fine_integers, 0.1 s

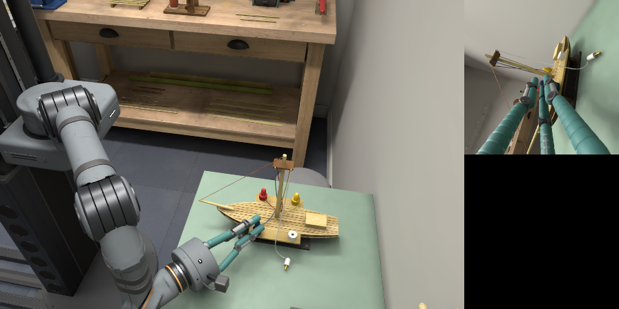R 601 -132 96, 65 76 2, 67 -56 -48, 15. Base. Camera 650 -666 801, -14 73 -67, 98 19 0
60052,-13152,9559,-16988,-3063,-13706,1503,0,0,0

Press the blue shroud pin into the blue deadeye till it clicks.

60052,-13151,8559,-17072,-3094,-13637,795,-21,-1,-1
